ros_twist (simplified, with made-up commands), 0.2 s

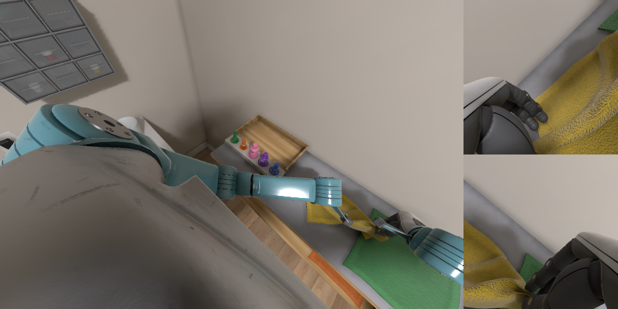R 490 -214 61, 0 0 -100, 99 -13 0, 3, tips 15 34 125, 22 52 126, 4 51 126. L 486 -29 9, 0 0 -100, -100 2 0, 50, tips 15 -15 125, 21 -79 126, 4 -79 126. Base. Camera 101 51 583, 41 41 -82, 71 -71 0

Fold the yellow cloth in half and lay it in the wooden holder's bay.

right_twist: {linear: {x: 0.000, y: 0.000, z: 0.000}, angular: {x: 0.00, y: 0.00, z: 0.00}}
right_gripper: {position: 0.000}
right_thumb: {thumb_x: 0.000, thumb_y: 0.000, thumb_z: 0.000}
right_index: {index_x: 0.000, index_y: 0.000, index_z: 0.000}
right_middle: {middle_x: 0.000, middle_y: 0.000, middle_z: 0.000}
left_twist: {linear: {x: 0.001, y: 0.002, z: -0.045}, angular: {x: 0.00, y: 0.00, z: 0.00}}
left_gripper: {position: 0.050}
left_thumb: {thumb_x: 0.000, thumb_y: 0.000, thumb_z: 0.000}
left_index: {index_x: 0.000, index_y: 0.000, index_z: 0.000}
left_middle: {middle_x: 0.000, middle_y: 0.000, middle_z: 0.000}
cmd_vel: {linear: {x: 0.000, y: 0.000}, angular: {z: 0.00}}
